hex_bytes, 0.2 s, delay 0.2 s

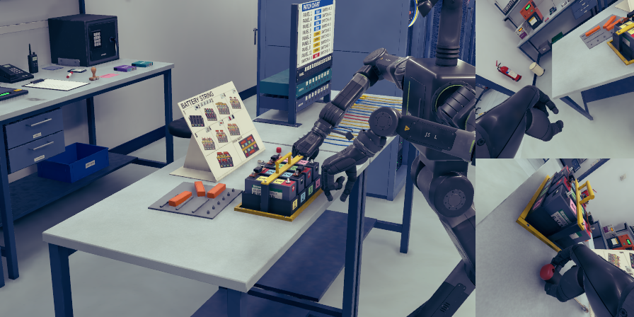R 231 772 2207, -23 95 20, -66 0 -75, 28, tips 15 24 125, 24 66 126, 6 68 126, -10 40 61, -21 40 55. L 244 591 1500, 0 100 0, 99 0 -12, 6, tips 16 -32 124, 16 -62 126, 6 -43 74, -10 -40 66, -22 -39 59. Base. Camera 792, 0 31 95, 100 0 0

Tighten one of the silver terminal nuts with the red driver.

70D8016898027FF80EDCB800800800800800800800800800800800800800800800800800800800800800EF7800800800800800800800800800800800800800800800800800800
